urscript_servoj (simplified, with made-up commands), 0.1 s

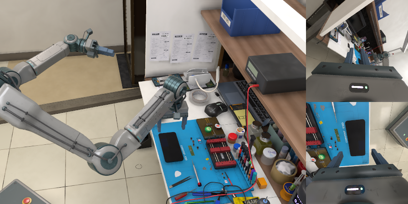R joints 27 43 80 40 -110 -51, 570 -576 107, 0 0 -100, -70 72 0, 90. L joints 39 -14 59 68 -64 159, 770 -102 183, 35 -93 -11, -49 -28 83, 22. Torso joints 728. Camera -264 -1018 1040, 64 41 -65, 56 -83 3
right: servoj([0.4798, 0.7497, 1.3998, 0.6987, -1.9151, -0.8954])
right: rq_move(47)
left: servoj([0.6866, -0.2414, 1.0300, 1.1843, -1.1110, 2.7807])
left: rq_move(205)
set_torso([0.728])

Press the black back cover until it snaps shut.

halt
